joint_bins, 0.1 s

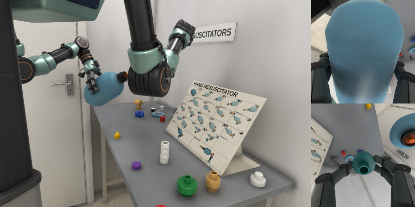R joints 11 3 113 36 -101 -93, 510 -121 293, 29 54 -79, -37 82 43, 41, tips 0 -29 145, 12 29 146, -12 29 146. L joints 3 5 109 42 -107 -159, 424 127 217, 0 -57 -82, 99 9 -6, 117, tips 0 67 146, 12 -67 147, -12 -67 147. Torso joints 937. Base. Camera -306 -484 396, 88 40 -25, 42 -91 4

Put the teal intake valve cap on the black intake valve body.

135 126 124 137 126 103 51 128 127 128 128 129 128 128 128 128 132 125 123 125 128 126 207 128 128 128 128 128 128 128 128 128 128 128 128 128
